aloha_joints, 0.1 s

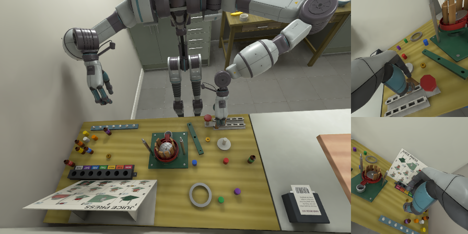R joints 40 68 -16 131 60 -89 43, 539 -352 360, 3 0 -100, 100 0 3, 41, tips 21 27 153, 34 89 154, 9 88 155. L joints 98 54 -123 127 29 -63 98, 547 191 87, 0 0 -100, -100 -4 0, 8, tips 21 -38 153, 23 -78 154, 8 -55 93. Torso joints 570. Base. Camera 1045 54 899, -55 -12 -82, -2 99 -13
[1.712, 0.944, -2.152, 2.210, 0.509, -1.106, 1.712, 0.07, 0.021, -0.038, 0.153, 0.023, -0.078, 0.154, 0.008, -0.055, 0.093, 0.698, 1.190, -0.283, 2.281, 1.047, -1.556, 0.754, 0.34, 0.021, 0.027, 0.153, 0.034, 0.089, 0.154, 0.009, 0.088, 0.155, 0.570, 0.000, 0.000, 0.000]

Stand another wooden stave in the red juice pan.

[1.712, 0.944, -2.152, 2.210, 0.509, -1.106, 1.712, 0.05, 0.021, -0.041, 0.153, 0.023, -0.077, 0.154, 0.008, -0.055, 0.093, 0.698, 1.190, -0.284, 2.280, 1.047, -1.556, 0.754, 0.34, 0.021, 0.028, 0.153, 0.033, 0.089, 0.155, 0.009, 0.089, 0.155, 0.570, 0.000, 0.000, 0.000]
